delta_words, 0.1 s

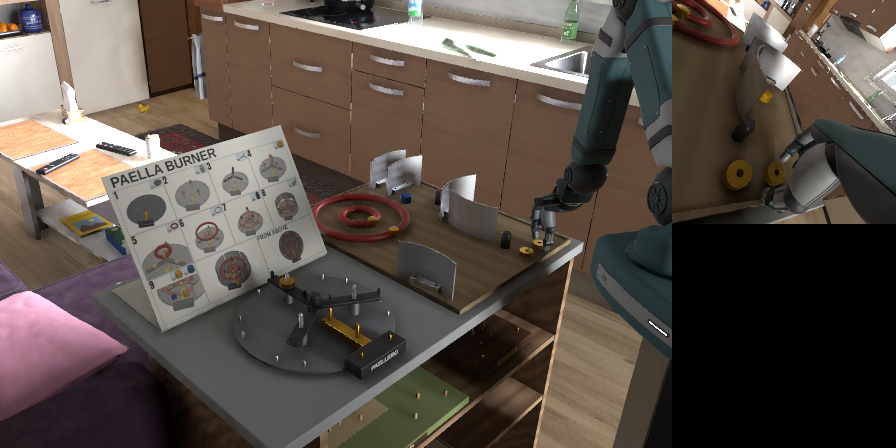R 466 721 1313, 0 100 0, -11 0 99, 27, tips 15 17 124, 15 76 126, 6 44 74. Base. Camera 751, 0 46 89, 100 -1 0

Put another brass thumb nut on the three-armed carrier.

R down 5 tipaway 0t500499500i500500500m500500500 B500500500
